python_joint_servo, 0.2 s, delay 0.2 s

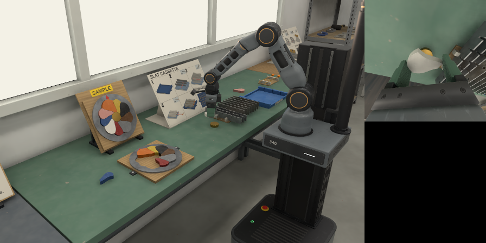R joints 73 26 111 0 43 -15, 180 -407 84, 0 0 -100, -85 -53 0, 72. Torso joints 514. Base. Camera 1425 506 755, -67 -60 -43, -66 75 -2
arm.servo_j([1.281, 0.450, 1.944, -0.003, 0.746, -0.263])
arm.gripper.move(0.072)
torso.move(0.514)
base.move(0.000, 0.000, 0.000)

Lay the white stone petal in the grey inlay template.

arm.servo_j([1.280, 0.451, 1.943, -0.004, 0.747, -0.261])
arm.gripper.move(0.054)
base.move(0.049, 0.000, 0.001)
